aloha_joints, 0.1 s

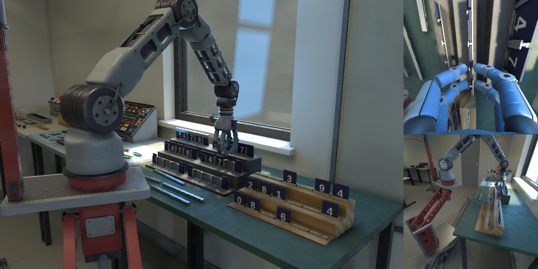R joints 58 45 95 0 40 6, 535 -507 141, 0 0 -100, 44 -90 0, 10, tips 18 -14 146, 18 13 146, -18 13 146, -18 -13 146. Torso joints 522. Base. Camera -746 -1 516, 93 -29 -22, -30 -95 0
[1.012, 0.781, 1.665, 0.003, 0.698, 0.104, 0.08, 0.018, -0.014, 0.146, 0.018, 0.013, 0.146, -0.018, 0.013, 0.146, -0.018, -0.013, 0.146, 0.522, 0.000, 0.000, 0.000]

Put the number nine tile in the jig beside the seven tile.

[1.105, 0.764, 1.682, 0.002, 0.699, 0.011, 0.10, 0.018, -0.014, 0.146, 0.018, 0.014, 0.146, -0.018, 0.014, 0.146, -0.018, -0.014, 0.146, 0.522, 0.000, 0.000, 0.000]
